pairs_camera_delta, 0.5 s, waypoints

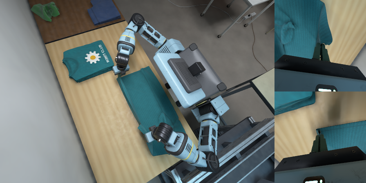R -136 -125 1015, -22 36 90, 86 -36 35, 3. L 76 269 803, -23 37 90, -90 28 -34, 4. Base. Camera 1005, 12 -32 -94

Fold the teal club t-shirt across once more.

R: position x=+19 y=-8 z=+5 rotation rx=-0.5 ry=-1.2 rz=+0.3 grip=+3 | L: position x=+47 y=-22 z=+12 rotation rx=+0.4 ry=-2.9 rz=-5.0 grip=+2 | base forward=+0 left=+0 turn_left=+0.0
